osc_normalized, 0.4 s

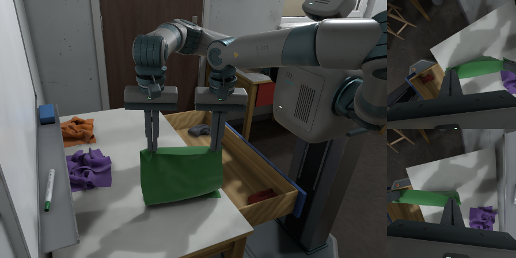R 689 54 1020, 0 0 -100, 93 -37 0, 2. L 528 118 1020, 0 -1 -100, 93 -38 1, 2. Base. Camera 911 714 1469, -40 -77 -49, -90 44 5

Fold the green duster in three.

[0.047, -0.172, 0.238, 0.002, -0.008, -0.306, 0.99, 0.160, 0.013, 0.238, 0.014, 0.000, -0.314, 0.99, 0.000, 0.000, 0.000]
